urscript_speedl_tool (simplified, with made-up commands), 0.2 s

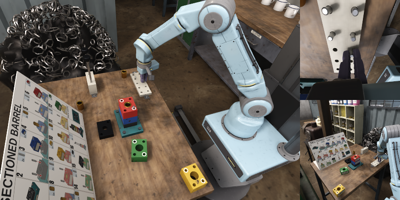R 7 636 759, -1 100 1, 82 0 57, 7. Base. Camera 667, 5 72 70, 100 -7 0

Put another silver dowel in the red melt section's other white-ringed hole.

speedl(in_tool([0.001, 0.000, -0.060, 0.00, 0.00, 0.00]), a=5)
rq_move(255)
set_base([0.000, 0.000, 0.00])
